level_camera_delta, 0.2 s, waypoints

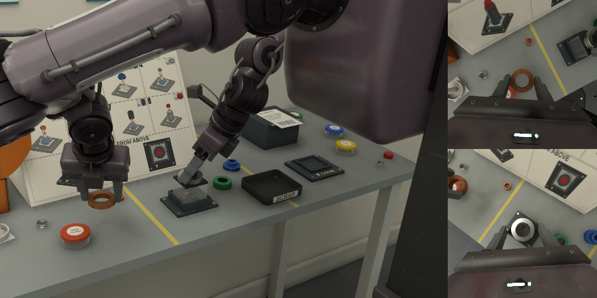R -29 510 984, -46 88 13, 29 1 96, 67. L -192 515 867, -1 91 42, 100 0 3, 51. Base. Camera 594, 3 42 91, 100 -7 0

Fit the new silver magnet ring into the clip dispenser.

R503476505501501500500 L500500499500500500492 B499499501
